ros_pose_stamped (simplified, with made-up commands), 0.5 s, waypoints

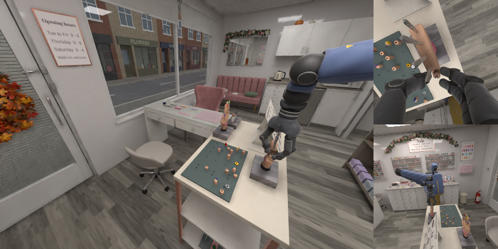R 690 -189 1033, 0 1 -100, -66 -75 0, 17, tips 0 -21 177, 15 18 178, -15 19 178. Camera 142 26 1412, 83 30 -47, 34 -94 -1
pose: {position: {x: 0.6898, y: -0.1894, z: 1.0328}, orientation: {x: -0.937, y: 0.350, z: 0.003, w: 0.003}}
gripper: {position: 0.0171}
thumb: {thumb_x: 0.0000, thumb_y: -0.0211, thumb_z: 0.1767}
index: {index_x: 0.0152, index_y: 0.0181, index_z: 0.1783}
middle: {middle_x: -0.0152, middle_y: 0.0189, middle_z: 0.1782}

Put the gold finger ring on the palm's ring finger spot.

pose: {position: {x: 0.6900, y: -0.1896, z: 1.0604}, orientation: {x: -0.937, y: 0.350, z: 0.003, w: 0.002}}
gripper: {position: 0.0163}
thumb: {thumb_x: 0.0000, thumb_y: -0.0210, thumb_z: 0.1767}
index: {index_x: 0.0152, index_y: 0.0187, index_z: 0.1783}
middle: {middle_x: -0.0152, middle_y: 0.0183, middle_z: 0.1782}
